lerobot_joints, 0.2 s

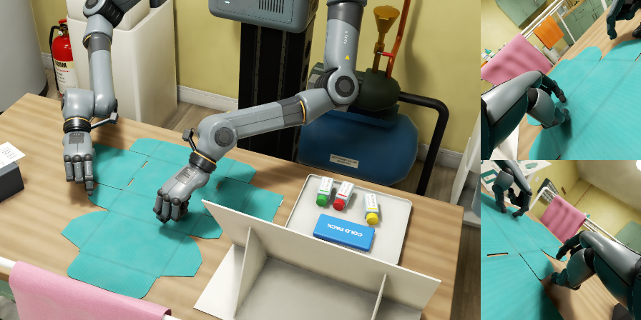R joints 25 51 -45 87 39 -9 17, 683 -210 27, 43 24 -87, 76 43 49, 16, tips 17 24 123, 26 69 124, 6 43 75, -13 40 66. L joints 38 19 -47 76 13 -47 38, 691 14 20, 19 -7 -98, -92 34 -20, 4, tips 18 -31 121, 25 -60 122, 6 -44 73, -13 -40 65. Torso joints 653. Base. Camera 1553 476 1001, -73 -25 -64, -35 93 3
{"right_j1.pos": 25.3, "right_j2.pos": 50.5, "right_j3.pos": -45.3, "right_j4.pos": 87.5, "right_j5.pos": 39.4, "right_j6.pos": -9.3, "right_j7.pos": 17.1, "right_grip.pos": 16, "right_thumb_x.pos": 16.8, "right_thumb_y.pos": 24.0, "right_thumb_z.pos": 122.8, "right_index_x.pos": 25.6, "right_index_y.pos": 69.2, "right_index_z.pos": 124.3, "right_middle_x.pos": 5.6, "right_middle_y.pos": 43.4, "right_middle_z.pos": 74.5, "right_ring_x.pos": -13.1, "right_ring_y.pos": 40.2, "right_ring_z.pos": 66.3, "left_j1.pos": 37.9, "left_j2.pos": 19.5, "left_j3.pos": -47.0, "left_j4.pos": 76.3, "left_j5.pos": 13.3, "left_j6.pos": -46.9, "left_j7.pos": 37.5, "left_grip.pos": 4, "left_thumb_x.pos": 17.8, "left_thumb_y.pos": -31.3, "left_thumb_z.pos": 120.9, "left_index_x.pos": 24.8, "left_index_y.pos": -60.1, "left_index_z.pos": 121.7, "left_middle_x.pos": 5.6, "left_middle_y.pos": -43.8, "left_middle_z.pos": 72.8, "left_ring_x.pos": -13.1, "left_ring_y.pos": -40.0, "left_ring_z.pos": 64.8, "t1.pos": 652.9, "forward.pos": 0.0, "left.pos": 0.0, "turn_left.pos": 0.0}

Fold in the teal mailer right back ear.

{"right_j1.pos": 25.7, "right_j2.pos": 50.4, "right_j3.pos": -45.6, "right_j4.pos": 87.0, "right_j5.pos": 39.7, "right_j6.pos": -9.1, "right_j7.pos": 17.0, "right_grip.pos": 26, "right_thumb_x.pos": 16.2, "right_thumb_y.pos": 17.0, "right_thumb_z.pos": 123.7, "right_index_x.pos": 25.8, "right_index_y.pos": 75.0, "right_index_z.pos": 125.2, "right_middle_x.pos": 5.6, "right_middle_y.pos": 43.5, "right_middle_z.pos": 75.5, "right_ring_x.pos": -13.1, "right_ring_y.pos": 40.3, "right_ring_z.pos": 67.0, "left_j1.pos": 37.7, "left_j2.pos": 19.4, "left_j3.pos": -47.0, "left_j4.pos": 75.9, "left_j5.pos": 12.9, "left_j6.pos": -46.3, "left_j7.pos": 37.7, "left_grip.pos": 29, "left_thumb_x.pos": 16.8, "left_thumb_y.pos": -14.3, "left_thumb_z.pos": 123.9, "left_index_x.pos": 25.7, "left_index_y.pos": -75.0, "left_index_z.pos": 125.2, "left_middle_x.pos": 5.6, "left_middle_y.pos": -43.9, "left_middle_z.pos": 75.2, "left_ring_x.pos": -13.1, "left_ring_y.pos": -39.9, "left_ring_z.pos": 67.2, "t1.pos": 653.0, "forward.pos": 0.0, "left.pos": 0.0, "turn_left.pos": 0.0}
